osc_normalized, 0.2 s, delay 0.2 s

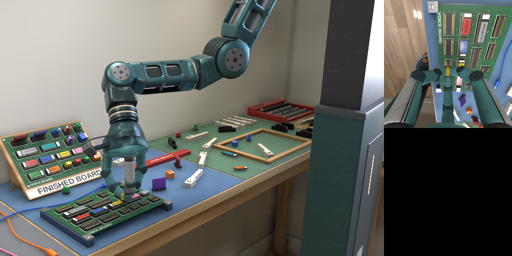R 222 403 64, 0 -1 -100, 82 -57 1, 4, tips 0 -12 152, 10 6 151, -7 4 150. Base. Camera -404 1022 469, 57 -77 -28, -80 -60 2

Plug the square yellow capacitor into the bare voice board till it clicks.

[-0.001, 0.003, -0.005, 0.000, 0.000, 0.000, 1.00, 0.000, -0.019, 0.010, 0.017, 0.008, 0.008, -0.010, 0.008, 0.008, 0.000, 0.000, 0.000]
